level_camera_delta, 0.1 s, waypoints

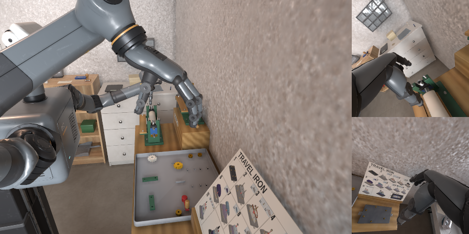R -18 186 405, 0 100 0, 98 0 -21, 96, tips 17 -13 122, 29 106 123, 6 107 125, -18 107 121. L -174 562 1416, 3 100 -1, 15 -1 -99, 68, tips 17 11 122, 29 -103 125, 6 -44 75, -13 -40 66. Base. Camera 775, 0 44 90, 100 -1 0

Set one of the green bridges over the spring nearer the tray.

R500500500t500500500r500500500 L500501500500500501501t500502499i500497499m500500500r500500500
